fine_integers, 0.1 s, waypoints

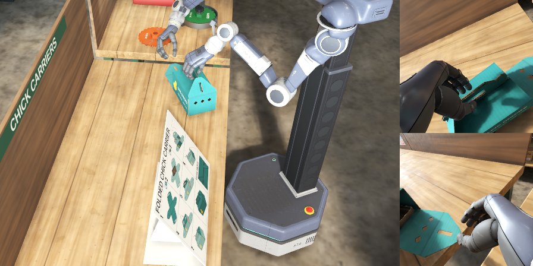R 420 -437 900, 1 74 -67, 100 -1 0, 20, tips 14 29 125, 21 65 125, 4 65 125, -13 65 122, -28 67 109. L 420 -153 1004, -2 -14 -99, -99 15 0, 21, tips 15 -29 125, 21 -64 125, 4 -65 125, -12 -65 121, -27 -67 109. Base. Camera 1032 1292 2199, -29 -65 -70, -92 38 3
41981,-43681,89964,-17360,-17138,-7754,2029,1441,2939,12458,2070,6484,12505,439,6454,12528,-1277,6519,12195,-2753,6675,10885,41956,-15349,100439,19717,-23036,1360,2109,1511,-2854,12476,2077,-6429,12534,361,-6497,12500,-1226,-6514,12129,-2740,-6697,10897,0,0,0

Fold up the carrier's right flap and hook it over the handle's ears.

41977,-43695,89986,-17426,-17120,-7702,2015,1457,2945,12460,2166,6399,12502,441,6471,12535,-1279,6518,12199,-2745,6661,10883,41913,-15365,100474,19718,-23037,1358,1005,1511,-3470,12420,2077,-5842,12538,361,-5990,12502,-1226,-6115,12129,-2739,-6198,10897,-39,-78,-4
